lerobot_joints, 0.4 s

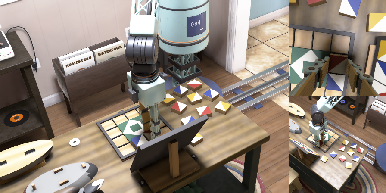R joints 43 57 81 0 41 -132, 705 -620 47, 0 0 -100, 100 -1 0, 47. Torso joints 146. Camera 1565 -1041 944, -71 34 -61, 49 87 -9
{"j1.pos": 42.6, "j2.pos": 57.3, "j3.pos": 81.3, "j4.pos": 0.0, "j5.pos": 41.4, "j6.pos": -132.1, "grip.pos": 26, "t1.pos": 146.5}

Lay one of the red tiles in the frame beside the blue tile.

{"j1.pos": 42.5, "j2.pos": 57.6, "j3.pos": 81.3, "j4.pos": -0.1, "j5.pos": 41.0, "j6.pos": -131.9, "grip.pos": 34, "t1.pos": 146.5}
